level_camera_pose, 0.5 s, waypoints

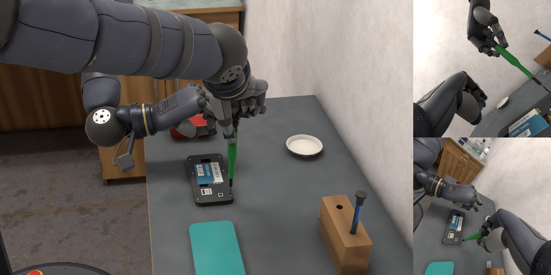R 37 470 713, 8 100 3, 23 -4 97, 1, tips 13 38 124, 15 62 125, 7 45 62, -10 43 56, -21 40 52. L 38 527 832, 85 49 20, -51 86 5, 0, tips 21 -44 81, 17 -48 124, 6 -44 74, -10 -40 66, -23 -38 60. Base. Camera 1489, 0 56 83, 100 1 0
R509617428508600503523496597001t500500500i500500500m500500500r500500500l500500500 L509632458585549520449586505000t500500500i500500500m500500500r500500500l500500500 B500500500

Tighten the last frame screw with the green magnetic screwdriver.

R508618428507600499568496573000t503518493i503480493m500500501r499499500l501500500 L510632458i500500501m500500501
